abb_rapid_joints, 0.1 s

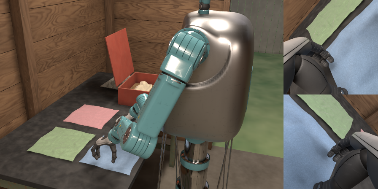R joints 4 14 -41 89 -13 -54 46, 380 -104 844, 0 0 -100, 100 7 0, 62, tips 15 8 125, 21 85 125, 4 86 125. L joints 21 24 -68 88 -9 -58 71, 382 95 844, 1 0 -100, -100 8 -1, 62, tips 15 -8 124, 21 -85 125, 4 -85 125. Torso joints 500. Base. Camera -126 1063 1618, 30 -87 -39, -94 -34 1
T_ROB_R: MoveAbsJ [4.2,14.1,-41.3,89.2,-13.5,-53.7,46.4], vmax, fine, tool0;
T_ROB_R: g_MoveTo 62.1;
T_ROB_R: Set_thumb [15.4,8.0,124.6];
T_ROB_R: Set_index [21.2,84.7,125.5];
T_ROB_R: Set_middle [4.1,85.6,125.5];
T_ROB_L: MoveAbsJ [20.9,23.9,-68.4,88.3,-8.8,-57.7,71.0], vmax, fine, tool0;
T_ROB_L: g_MoveTo 62.0;
T_ROB_L: Set_thumb [15.2,-8.4,124.3];
T_ROB_L: Set_index [21.2,-85.4,125.4];
T_ROB_L: Set_middle [4.4,-85.3,125.2];
Set_torso [499.9];
Set_base [0.0,0.0,0.0];

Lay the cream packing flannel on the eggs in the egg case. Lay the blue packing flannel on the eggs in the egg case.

T_ROB_R: MoveAbsJ [4.3,13.3,-41.3,85.6,-14.7,-50.8,47.4], vmax, fine, tool0;
T_ROB_R: Set_thumb [15.4,8.0,124.3];
T_ROB_R: Set_index [21.2,85.0,125.5];
T_ROB_R: Set_middle [4.3,85.2,125.4];
T_ROB_L: MoveAbsJ [20.3,22.7,-68.4,84.7,-10.3,-55.0,71.9], vmax, fine, tool0;
T_ROB_L: g_MoveTo 61.8;
T_ROB_L: Set_thumb [15.2,-8.0,124.3];
T_ROB_L: Set_index [21.2,-85.5,125.7];
T_ROB_L: Set_middle [4.3,-85.1,125.1];
